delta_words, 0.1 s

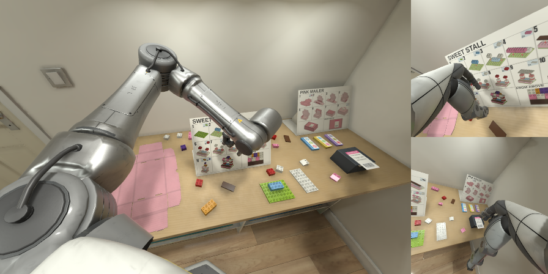R 534 204 240, 0 100 0, 48 0 88, 104, tips 9 -10 133, 25 112 135, 7 113 135, -11 113 131. L 122 438 422, 5 100 3, 60 0 -80, 30, tips 13 -19 134, 16 -83 136, 7 -47 80, -11 -43 71. Base. Head 29 41. Camera 639, 0 66 75, 100 0 0

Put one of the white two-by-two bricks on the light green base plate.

R right 0 tipaway 0 L left 58 up 3 away 13 ccw 3 close 1t500501500i500500500m500500499r500500500 B500500500 E500500
